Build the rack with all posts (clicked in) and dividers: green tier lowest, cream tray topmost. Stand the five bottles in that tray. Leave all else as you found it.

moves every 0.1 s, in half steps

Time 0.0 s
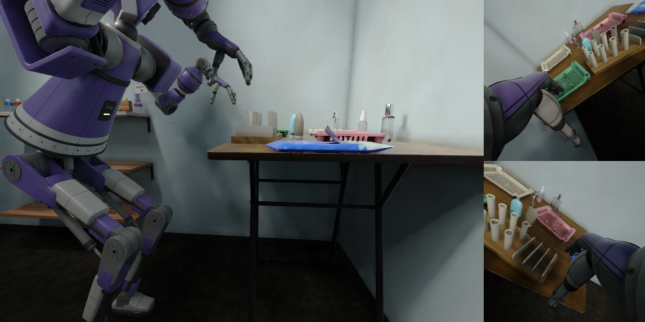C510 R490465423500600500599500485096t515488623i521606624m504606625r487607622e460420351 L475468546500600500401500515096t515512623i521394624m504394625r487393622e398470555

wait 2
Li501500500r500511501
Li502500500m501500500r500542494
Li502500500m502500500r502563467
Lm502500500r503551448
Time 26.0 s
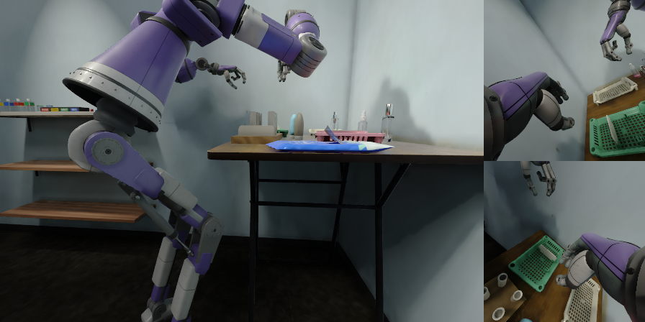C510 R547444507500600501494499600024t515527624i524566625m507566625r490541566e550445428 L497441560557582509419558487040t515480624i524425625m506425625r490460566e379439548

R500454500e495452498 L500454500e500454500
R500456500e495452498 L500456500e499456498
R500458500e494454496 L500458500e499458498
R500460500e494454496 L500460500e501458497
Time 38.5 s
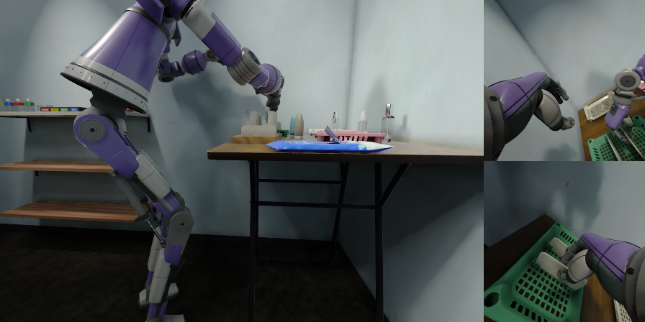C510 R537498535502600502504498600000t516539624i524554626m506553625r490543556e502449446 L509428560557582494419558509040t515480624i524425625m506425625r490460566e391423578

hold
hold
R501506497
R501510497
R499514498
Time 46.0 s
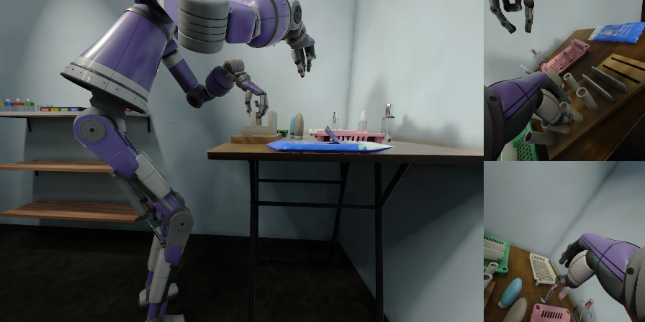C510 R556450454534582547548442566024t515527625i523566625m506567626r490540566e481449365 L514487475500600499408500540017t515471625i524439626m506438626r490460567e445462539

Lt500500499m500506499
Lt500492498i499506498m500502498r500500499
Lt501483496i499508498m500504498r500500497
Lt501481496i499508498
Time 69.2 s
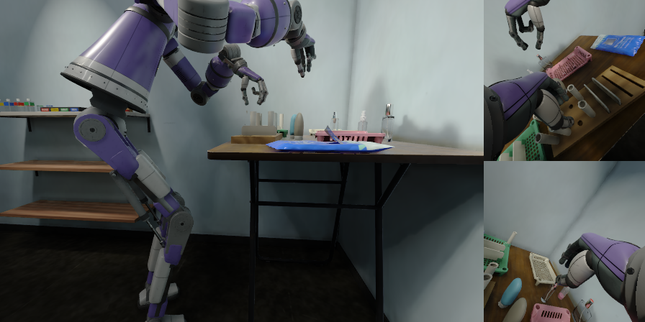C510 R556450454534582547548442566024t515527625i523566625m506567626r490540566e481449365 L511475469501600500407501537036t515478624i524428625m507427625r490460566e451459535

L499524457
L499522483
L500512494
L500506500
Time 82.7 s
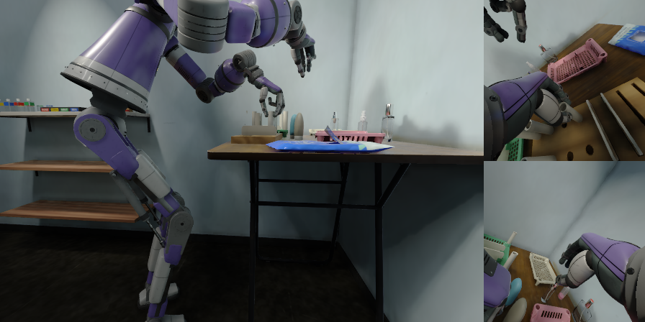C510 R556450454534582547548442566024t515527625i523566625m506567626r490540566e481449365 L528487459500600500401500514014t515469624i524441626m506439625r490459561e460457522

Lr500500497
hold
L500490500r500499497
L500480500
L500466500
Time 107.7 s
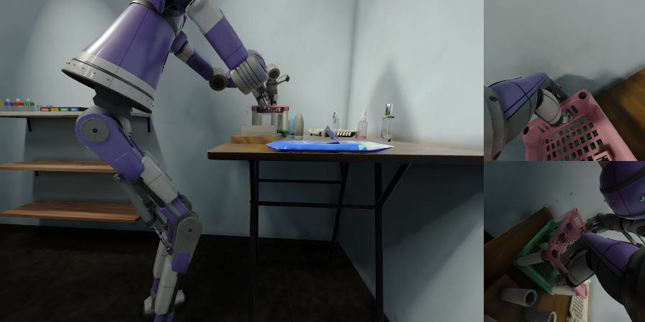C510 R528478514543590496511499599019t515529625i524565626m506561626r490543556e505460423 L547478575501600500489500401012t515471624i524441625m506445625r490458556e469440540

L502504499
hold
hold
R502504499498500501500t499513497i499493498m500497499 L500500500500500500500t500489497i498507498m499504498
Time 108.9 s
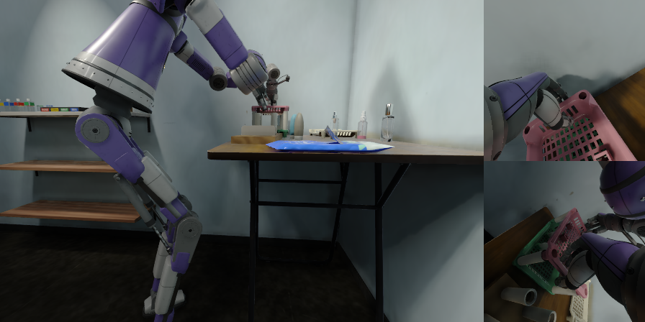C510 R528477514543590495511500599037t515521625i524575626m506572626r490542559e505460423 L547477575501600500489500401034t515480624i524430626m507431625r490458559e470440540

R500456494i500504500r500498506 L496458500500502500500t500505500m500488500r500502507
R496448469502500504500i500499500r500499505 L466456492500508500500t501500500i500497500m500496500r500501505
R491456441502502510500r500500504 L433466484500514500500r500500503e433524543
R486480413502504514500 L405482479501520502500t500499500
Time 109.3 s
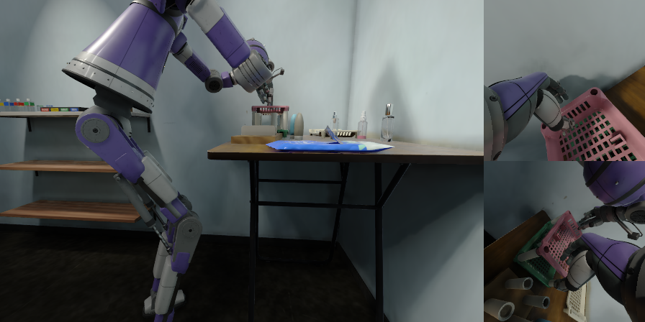C510 R526468506539592496511499599043t515518625i524576626m506576626r490540565e508459421 L539469573501600500482500402043t515482624i524424626m507424625r490460565e463441545

R485506400501504517500 L394492475501522502500r500500501
R484526394501504519500 L392500473498524501500
R483532392502504521500 L389502472498526501500
R483534392502504521500 L389504472499522503500e384508533
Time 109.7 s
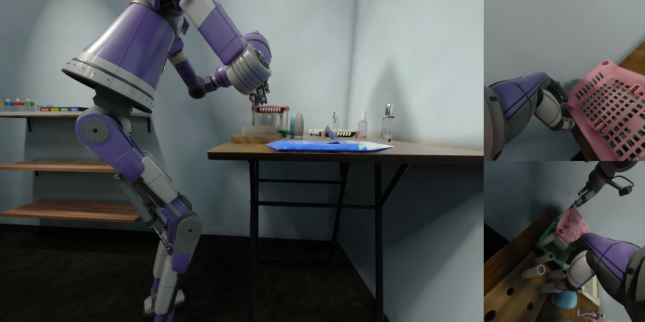C510 R522473484527596497514499599043t515518625i524576626m506576626r490540566e504463401 L516469567501600500466501406043t515482624i524425626m507424625r490460566e440448552

R484534394501506519500 L390504474499518503500e385496530
R484534394501506519500 L392506475499520503500
R484534394501504519500 L397508476499524503500
R485534396501504519500 L418508480499522503500
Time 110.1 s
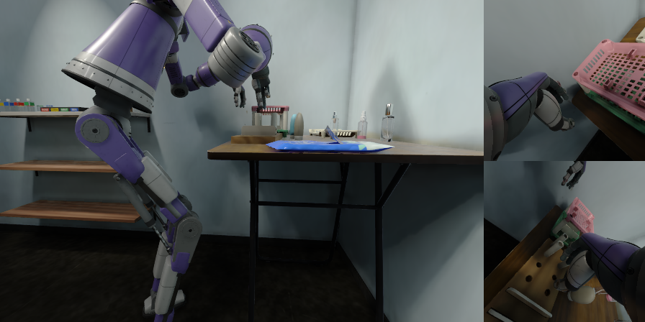C510 R519480462514599498517499599043t515518625i524576626m506576626r490540566e496462376 L495470562500600500452500412043t515482624i524425626m507424625r490460566e416446558

R484536394501504519500 L440506486499516503500
R485534400503504518500 L471504493
R487534410502504516500 L490502498
R492540438500502511500 L500502500500500500500
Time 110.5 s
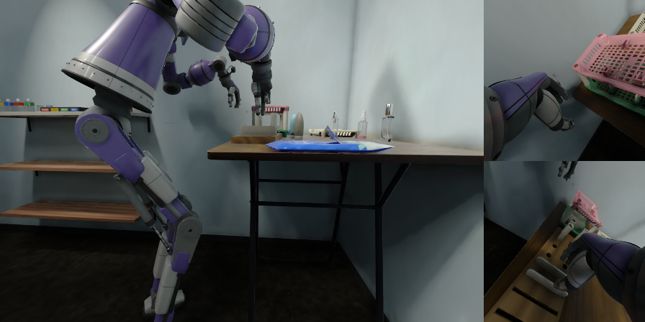C510 R515487443502600500520500598043t515518625i524576626m506576626r490540566e486451352 L490471560500600500448500415043t515482624i524425626m507424625r490460566e406442559

R496542469
R498530490
R501516497
R502508499
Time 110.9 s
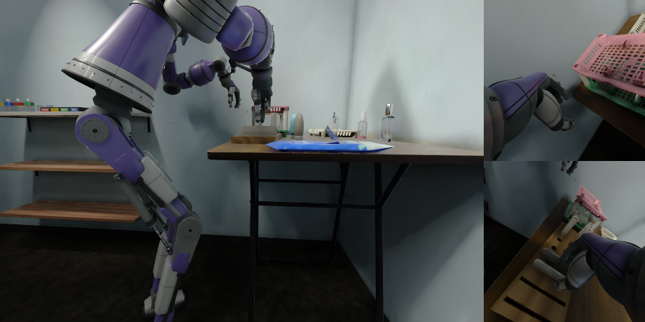C510 R515492440501600500520500598043t515518625i524576626m506576626r490540566e483449349 L490471561500600500448500415043t515482624i524425626m507424625r490460566e406442559

hold
R498502501
hold
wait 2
R498504501501502502500t500507500i500494500m501494500
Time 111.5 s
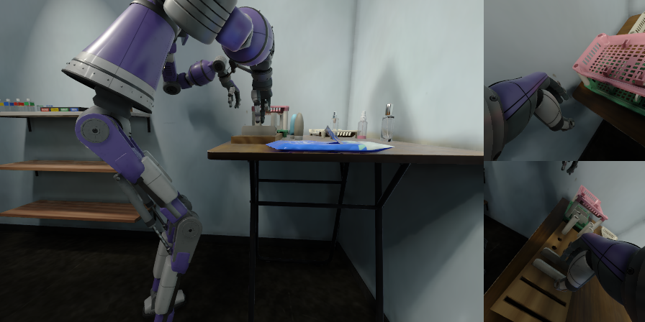C510 R515493440501600500520500598043t515518625i524576626m506575626r490540566e483449349 L490471561500600500448500415043t515482624i524425626m507424625r490460566e406442559

R496508502t500513500i500488500m501488500
R496506502501500502500t500507500i500493500m500494500
Rt500507498i500497499m500497499r500500499
Rt500502500i500497500m500497500r500500501
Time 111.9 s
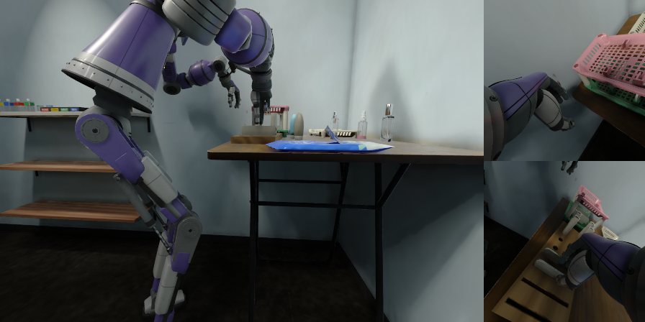C510 R514494441500600500520500598023t515529624i524567625m506567625r490540565e482449349 L490471561500600500448500415043t515482624i524425626m507424625r490460566e406442559

Rt500504499m500497499r500500501
Rt501507498i499495499m500495498r500500498
Rt500501500i500498500m500498500r500500499
R500502500t500502499i500498499m500499500
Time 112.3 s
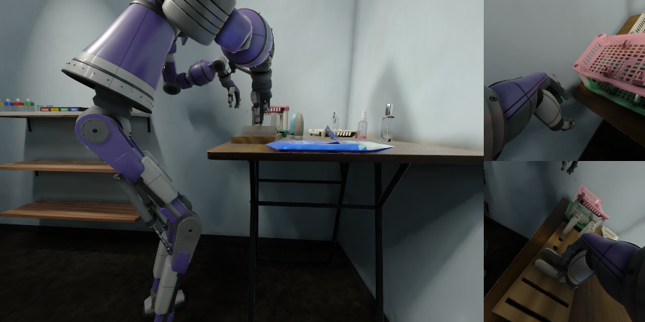C510 R514494441500600500520500598015t515533624i523563625m506563625r490540565e482449349 L490471561500600500448500415043t515482624i524425626m507424625r490460566e406442559

R500514500t499500501i500497500m500498501r500500501
R500526500t500502500i500496500m500496500r500500501
R500534500t500501501
R500532500t500503500i500496500m500496500
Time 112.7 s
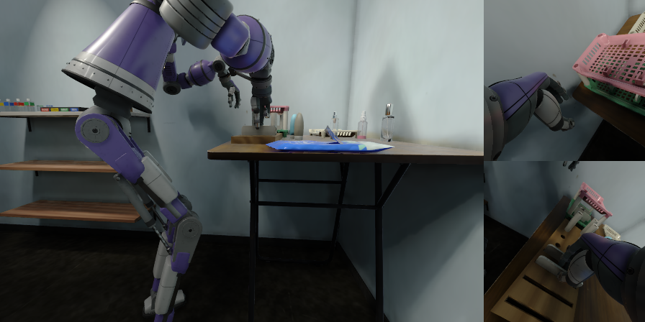C510 R514499441499600500520500598010t515534624i524559625m506559625r490540566e481450349 L490471561500600500448500415043t515482624i524425626m507424625r490460566e406442559

R500520500i500496500m500496500
Rt500504500i500496500m500496500
Ri500496500m500496500
R500500500t500503500i500495500m500496500
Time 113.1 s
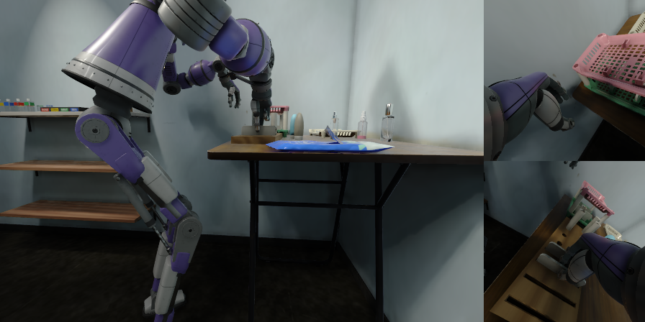C510 R514501441500600500520500598003t515537624i524555626m507555625r490540566e480451350 L490471561500600500448500415043t515482624i524425626m507424625r490460566e406442559

Rt500499500i500501500m500495500
Rt500507498i499497499m500498499r500500499
Rt501515495i498495497m499496497r500500497
Rt502520493i498492497m499495496
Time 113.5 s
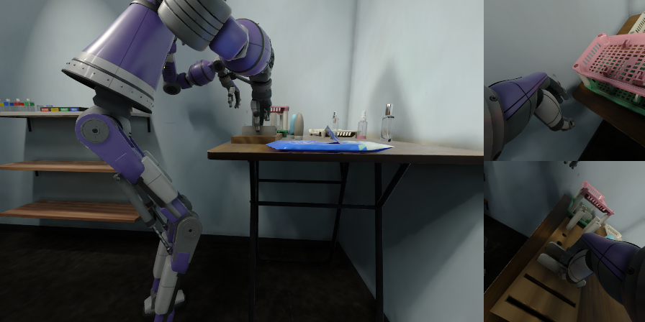C510 R514501441500600500520500598001t515538624i523554625m506554625r490540564e480451350 L490471561500600500448500415043t515482624i524425626m507424625r490460566e406442559

Rt502518493m499493496r500500497
R500490500i498490497m499492496r500500497
R500480500i498490496
R500466500r500500497
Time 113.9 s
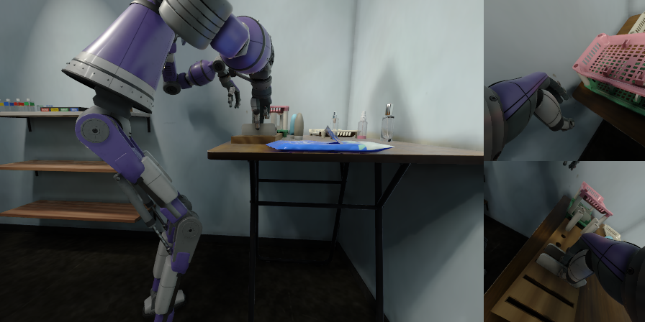C510 R514498441499600500520500598000t515539624i523554626m506554625r490540561e481451349 L490471561500600500448500415043t515482624i524425626m507424625r490460566e406442559

R502454504
R506440515r500501497
R510430535500498500500
R515430563 L500500500
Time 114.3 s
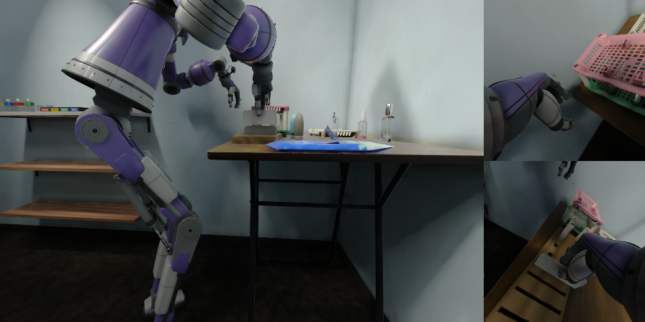C510 R516486445500600500520500598000t515539624i523554625m505554625r490541557e486450352 L490471561500600500448500415043t515482624i524425626m507424625r490460566e406442559

R521438587500496500500r500501498
R525442598500496500500
R524444600500496500500
R524448600500496500500
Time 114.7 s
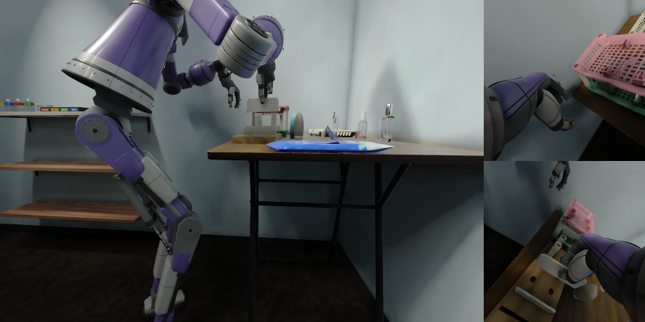C510 R520474465499600500517500599000t515539624i523554625m505554625r490542556e501458374 L490471561500600500448500415043t515482624i524425626m507424625r490460566e406442559

R525452602500496500500
R527458606502494499500
R525466609
R525474609502496499500
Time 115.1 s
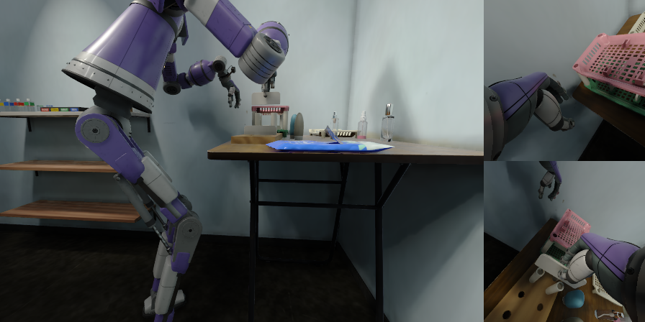C510 R526466487499600500514500599000t515539624i523554625m505554625r490542556e512456399 L490471561500600500448500415043t515482624i524425626m507424625r490460566e406442559

R525480609500496500500
R527486608502494499500
R527490612502494499500e524454590
R526494610502496499500e520448585
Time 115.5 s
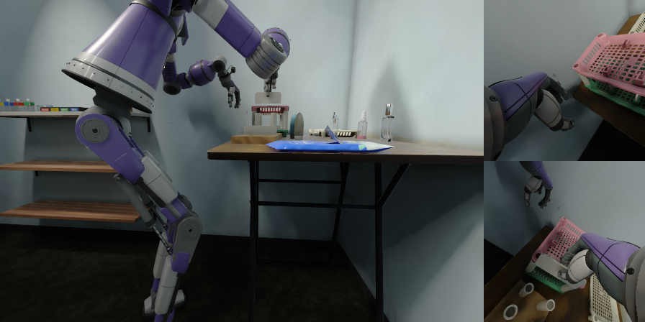C510 R531463510499600499510501600000t515539624i523554625m505554625r490542556e518449420 L490471561500600500448500415043t515482624i524425626m507424625r490460566e406442559

R528494610502496499500
R528498610
R524502600502496499500e493448583
R518514575e499454555
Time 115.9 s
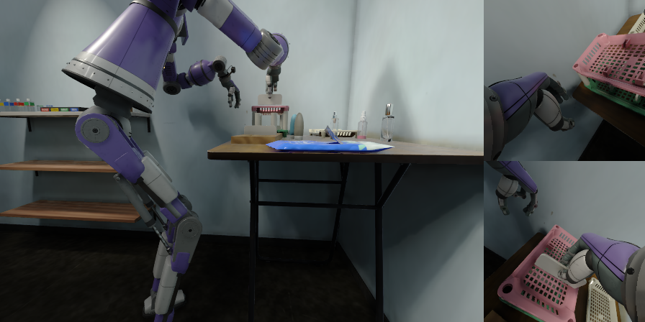C510 R536462532499600499506501600000t515539624i523554625m505554625r490542556e518438439 L490471561500600500448500415043t515482624i524425626m507424625r490460566e406442559

R513524542e504472524
R509522516e505490502
R504514505e506496493
R502506499t501516494r500501500e505494491
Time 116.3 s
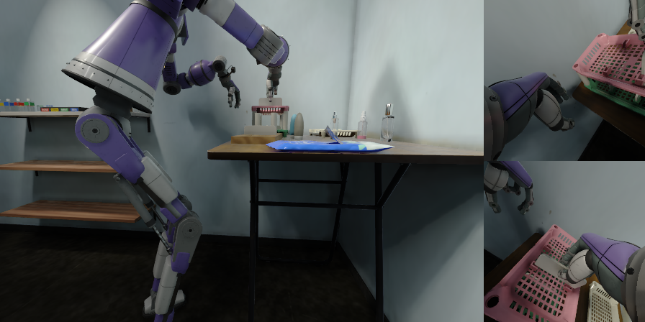C510 R537466536499600500507500600000t515539624i523554625m505554625r490542556e519433442 L490471561500600500448500415043t515482624i524425626m507424625r490460566e406442559

R502506499502500499500e505494491
hold
hold
hold
hold
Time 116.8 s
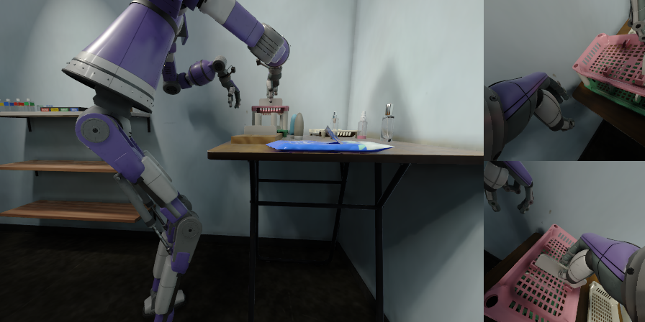C510 R537467536500600500507500600000t514539624i523554625m505554625r490543556e520432441 L490471561500600500448500415043t515482624i524425626m507424625r490460566e406442559

R497500497504504500500
R494502496507506501500
R495504498
R497506499
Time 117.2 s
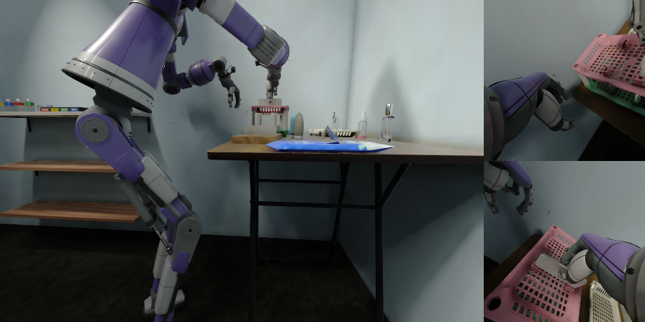C510 R536467535499600504509497600000t514539624i523554625m505554625r490543556e520435439 L490471560500600500448500415043t515482624i524425626m507424625r490460566e406442559

R498510501
R500512500
R500512500
R500512500
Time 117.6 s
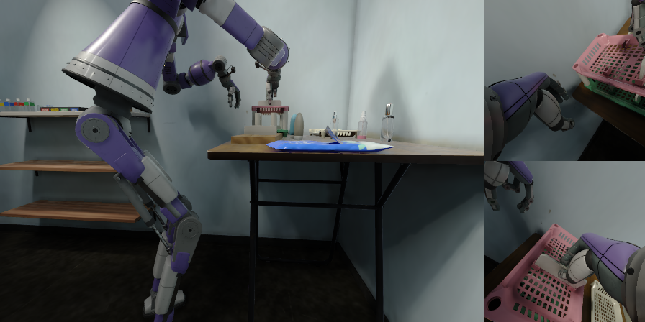C510 R536469535499600504509497600000t514539624i523554625m505554625r490543556e519436439 L490471561500600500448500415043t515482624i524425626m507424625r490460566e406442559

R500512500500502500500
R500512500
R499514498500500500500
R499516498
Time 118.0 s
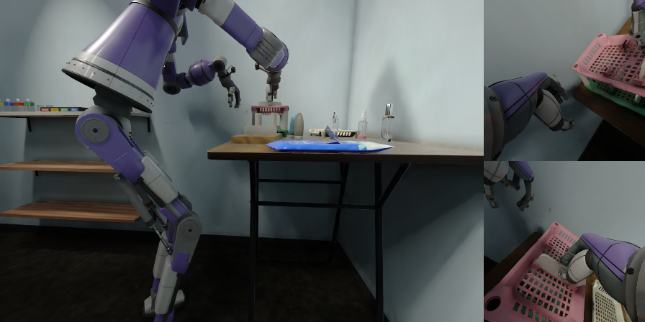C510 R536471535499600504510496599000t514539624i523553625m505554625r490543556e519437439 L490471561500600500448500415043t515482624i524425626m507424625r490460566e406442559

R500518500
R500518500
R502516499
R501512497
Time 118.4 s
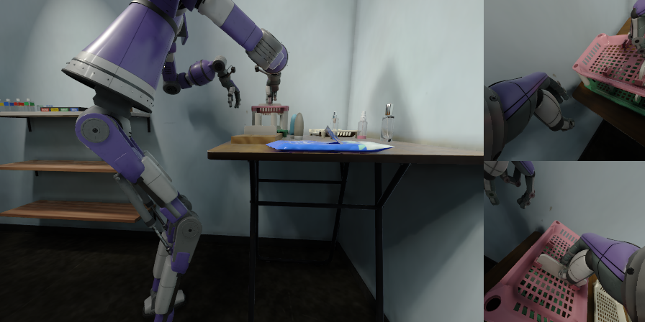C510 R536473535499600504510496599000t514539624i523553625m505554625r490543556e518438439 L490471560500600500448500415043t515482624i524425626m507424625r490460566e406442559

hold
R500500500
R502500499
hold
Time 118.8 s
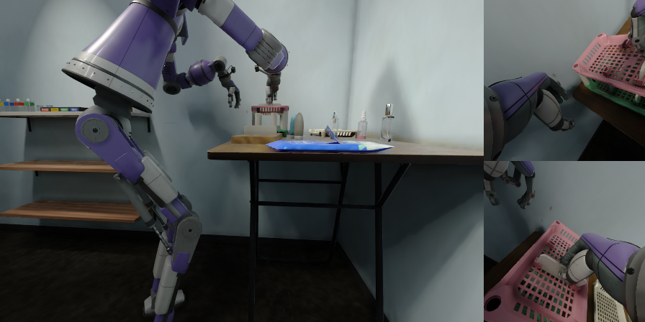C510 R536473535499600504510496599000t514539624i523553625m505554625r490543556e518437439 L490471561500600500448500415043t515482624i524425626m507424625r490460566e406442559

hold
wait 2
Rt501512496i499493497m500494497
R501504497t500503499i500498499m500498499
Rt500499500i500501500m500501500
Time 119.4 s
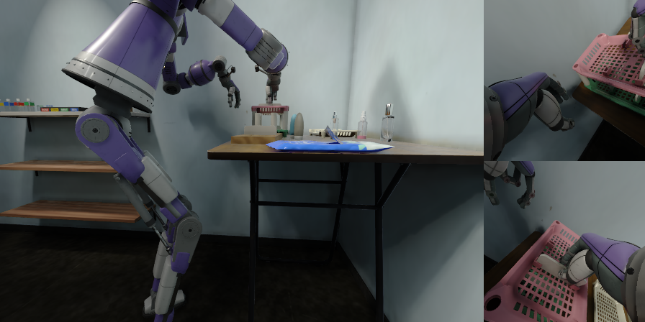C510 R536473535499600504510496599000t514538624i524554625m506554625r490543556e518437439 L490471561500600500448500415043t515482624i524425626m507424625r490460566e406442559

R500498500t500499500i499501500m500501500
R500480500t500498500i499502500m500502500
R498460494t500498500i500502500m500502500
R493454466500502500500t500494500i500507500m500507500r500499502
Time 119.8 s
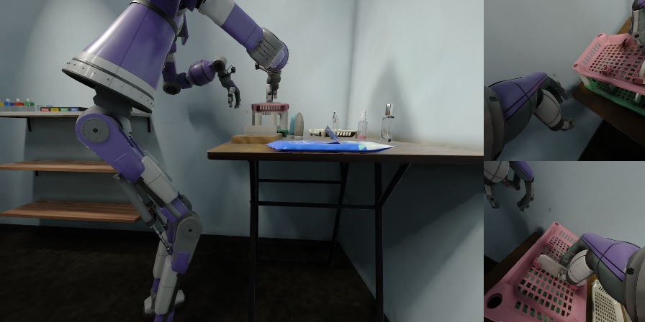C510 R536469535499600504510496599005t514536624i523556625m506556625r490543556e519436438 L490471561500600500448500415043t515482624i524425626m507424625r490460566e406442559

R484466435t500491500i501510500m500510500r500499505
R480490409498504501500r500499505
R477508397r500499505
R475520393498504501500t501499500r500499505
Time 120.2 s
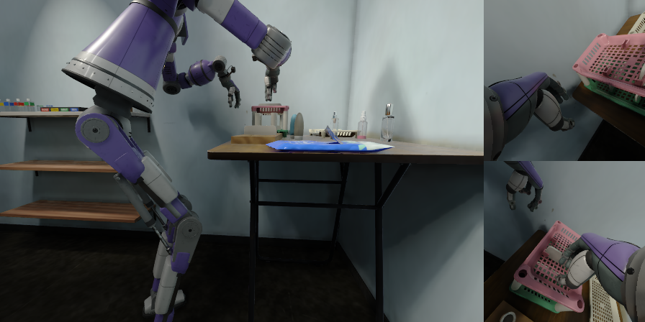C510 R533466518500600503512497599023t514528624i524566625m506566625r490542561e522441423 L490471561500600500448500415043t515482624i524425626m507424625r490460566e406442559

R475524391m501500500r500499505
R475530391498504501500r500499503
R475532393
R473534394496504502500e481512391
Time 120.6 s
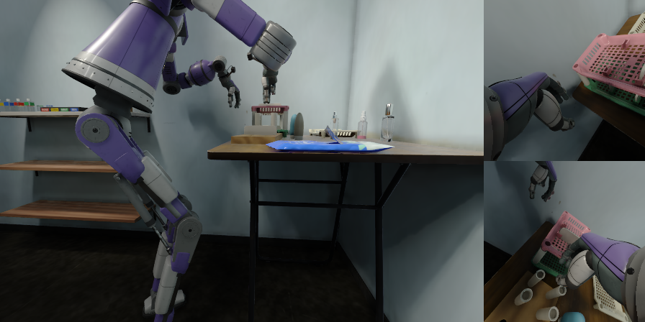C510 R528471496500600503515497599023t515528624i524566625m507566625r490540566e520448401 L490471561500600500448500415043t515482624i524425626m507424625r490460566e406442559

R474536396
R475538398496504502500
R476540400
R478540399498504501500
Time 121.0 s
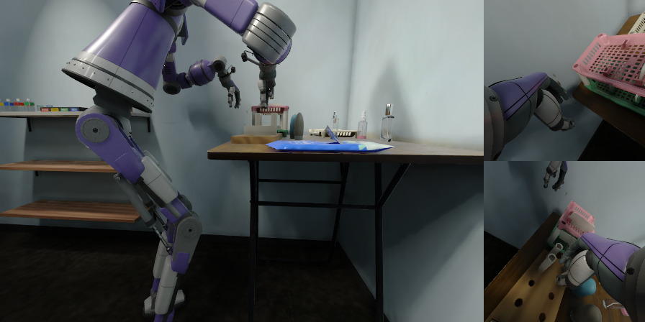C510 R522479475500600501517499598023t515528624i524566625m507566625r490540566e514448378 L490471561500600500448500415043t515482624i524425626m507424625r490460566e406442559

R478540401
R476542400498504501500
R478540410
R484540435498502501500
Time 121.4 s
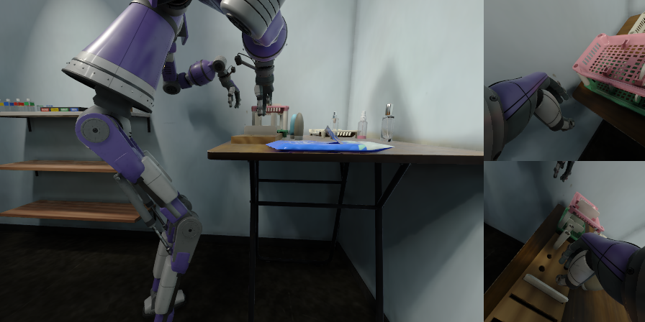C510 R518487455500600501520499598023t515528624i524566625m507566625r490540566e504442357 L490471561500600500448500415043t515482624i524425626m507424625r490460566e406442559

R494536464
R498526486
R500516496
hold
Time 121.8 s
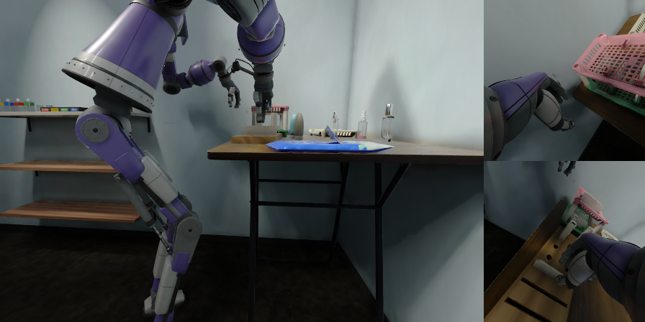C510 R517493450500600500520500598023t515528624i524566625m507566625r490540566e501440353 L490471561500600500448500415043t515482624i524425626m507424625r490460566e406442559

R500504500
R500502500
hold
hold
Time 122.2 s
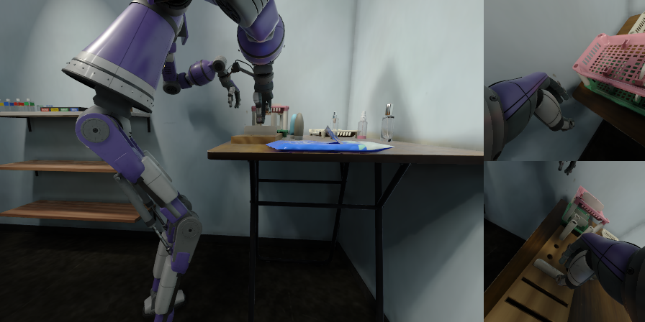C510 R517493450500600500520500598023t515528624i524566625m507566625r490540566e501440353 L490471561500600500448500415043t515482624i524425626m507424625r490460566e406442559

R501514502499500498500t500504500i500495500m500495500
R501530502
R500538500t500504500i500495500m500495500
R500534500t500503500i500495500m500495500
